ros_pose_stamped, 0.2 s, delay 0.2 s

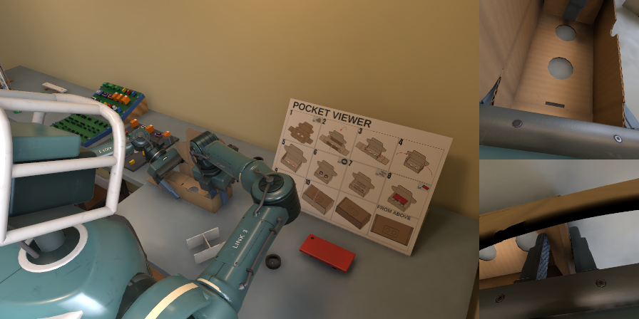R 489 79 23, 14 0 -99, 5 -100 1, 27. L 485 210 15, 5 -81 -58, -100 -6 0, 95. Base. Camera -78 -476 744, 62 51 -60, 59 -80 -7
right_pose: {position: {x: 0.4890, y: 0.0786, z: 0.0234}, orientation: {x: 0.997, y: 0.025, z: 0.069, w: 0.001}}
right_gripper: {position: 0.0272}
left_pose: {position: {x: 0.4846, y: 0.2096, z: 0.0151}, orientation: {x: 0.645, y: -0.610, z: 0.333, w: 0.315}}
left_gripper: {position: 0.0952}
base: {forward: 0.0000, left: 0.0000, turn_left: 0.000}

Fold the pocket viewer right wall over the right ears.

right_pose: {position: {x: 0.4894, y: 0.0707, z: 0.0267}, orientation: {x: 0.997, y: 0.024, z: 0.069, w: 0.001}}
right_gripper: {position: 0.0203}
left_pose: {position: {x: 0.4846, y: 0.2090, z: 0.0113}, orientation: {x: 0.647, y: -0.610, z: 0.330, w: 0.316}}
left_gripper: {position: 0.0950}
